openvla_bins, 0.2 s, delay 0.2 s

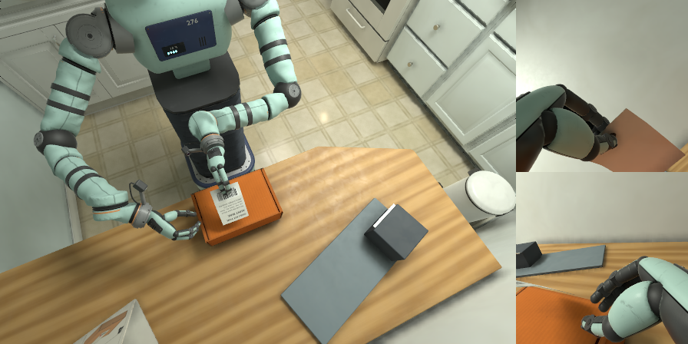R -170 128 679, 73 -14 67, 45 84 -31, 15, tips 13 25 105, 18 53 105, 3 53 105. L -87 47 663, 32 93 20, -21 -14 97, 0, tips 12 -36 103, 17 -44 105, 4 -45 104. Base. Camera 1662, 0 -39 -92

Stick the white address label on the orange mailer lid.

128 128 128 128 128 128 48 128 128 128 128 128 128 128 128 128 127 133 136 128 127 126 0 128 128 128 128 128 128 128 128 128 128 128 128
